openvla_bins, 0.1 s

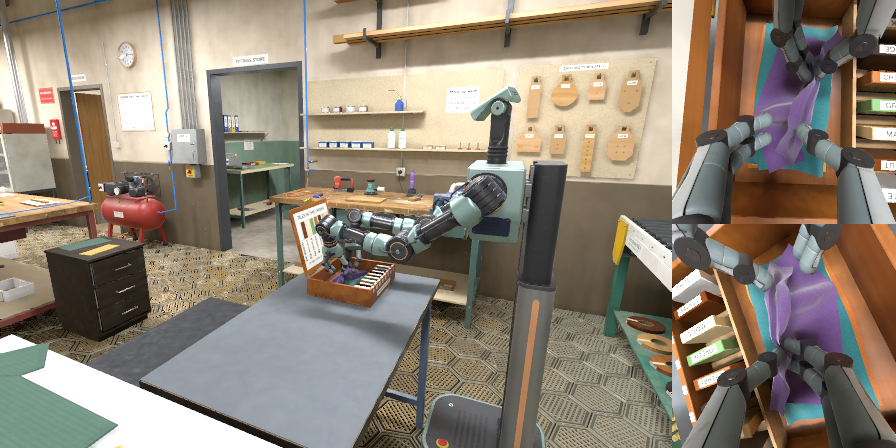R 72 199 1634, -7 98 -20, -68 10 73, 0, tips 0 -5 147, 12 8 148, -12 7 148. L 4 197 1573, 17 81 57, 90 11 -42, 26, tips 0 22 146, 12 -21 147, -12 -21 147. Base. Camera 1458, 0 -97 -24

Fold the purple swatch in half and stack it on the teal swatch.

128 127 128 128 124 129 0 128 128 128 128 128 128 128 128 128 127 128 128 128 128 128 68 128 127 128 128 128 128 128 128 128 128 128 128
